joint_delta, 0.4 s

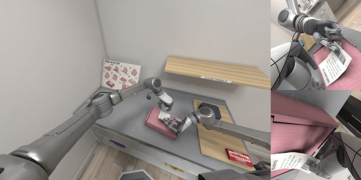R joints 2 76 -41 108 -43 47 -46, 419 -252 113, 55 82 -13, -67 35 -65, 0, tips 17 43 134, 18 55 135, 7 48 68, -11 46 60. L joints 69 -1 -62 51 -87 67 107, 508 -272 125, 8 -6 -99, 57 82 0, 21, tips 14 -25 135, 16 -77 136, 7 -47 81, -11 -44 71. Torso joints 777. Base. Head -7 42. Camera 138 -14 682, 73 -9 -68, -12 -99 0

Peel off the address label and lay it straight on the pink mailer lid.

R497500499505497495500500t500514495i502489496m500500500r500499500 L508502424514551441510499t500500500i500500500m501500499r500500500 T501 B500500500 E501500
